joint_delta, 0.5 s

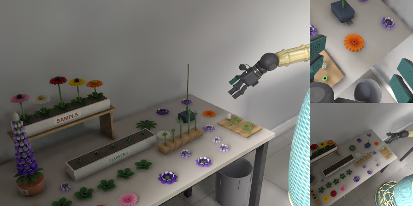R joints 115 58 62 125 76 36 29, 710 -128 141, 49 51 -71, 72 -70 0, 112. Torso joints 494. Camera -431 1015 863, 77 -46 -45, -52 -85 -2

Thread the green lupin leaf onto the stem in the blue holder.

R500479505500485503531460
